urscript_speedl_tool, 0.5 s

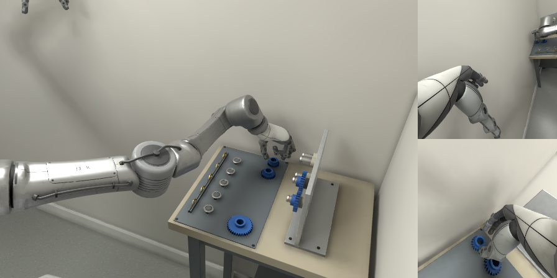R 216 712 905, 5 99 11, 100 -5 2, 38, tips 14 24 134, 26 78 136, 7 78 136, -11 43 71. L -526 307 1159, 0 100 0, -87 0 -50, 104, tips 9 10 133, 25 -112 135, 6 -113 135, -11 -113 131. Base. Camera 758, 0 58 81, 100 0 0

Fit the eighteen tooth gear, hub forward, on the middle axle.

speedl(in_tool([0.001, -0.005, 0.032, 0.00, 0.00, 0.00]), a=5) # right
rq_move(195) # right
set_thumb([0.002, 0.012, 0.000]) # right
set_index([0.000, -0.015, 0.000]) # right
set_middle([0.000, -0.015, 0.000]) # right
set_ring([0.000, 0.000, 0.000]) # right
speedl(in_tool([0.000, 0.000, 0.000, 0.00, 0.00, 0.00]), a=5) # left
rq_move(0) # left
set_thumb([0.000, 0.000, 0.000]) # left
set_index([0.000, 0.000, 0.000]) # left
set_middle([0.000, 0.000, 0.000]) # left
set_ring([0.000, 0.000, 0.000]) # left
set_base([0.000, 0.000, 0.000])
